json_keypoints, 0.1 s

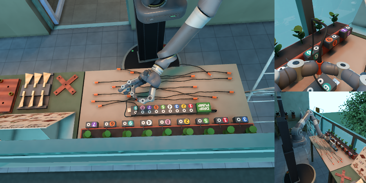R 610 -187 149, 65 -68 -34, -75 -64 -15, 3, tips 0 -16 157, 30 95 176, 0 11 160, -30 94 176. Base. Camera 961 -172 1009, -42 0 -91, 13 99 -7
{"arm": {"points": [532.5, -104.7, 188.8, 618.9, -179.5, 150.3, 601.3, -194.3, 146.8], "thumb": [0.0, -15.6, 157.5], "index": [30.3, 95.1, 176.4], "middle": [0.0, 11.0, 159.8], "ring": [-30.3, 94.4, 176.3]}, "base": [0.0, 0.0, 0.000]}

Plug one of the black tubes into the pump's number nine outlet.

{"arm": {"points": [544.5, -112.4, 141.8, 630.3, -192.2, 114.0, 615.3, -205.4, 112.8], "thumb": [0.0, 0.5, 147.1], "index": [30.3, 94.8, 176.6], "middle": [0.0, -14.5, 142.1], "ring": [-30.3, 94.9, 176.5]}}
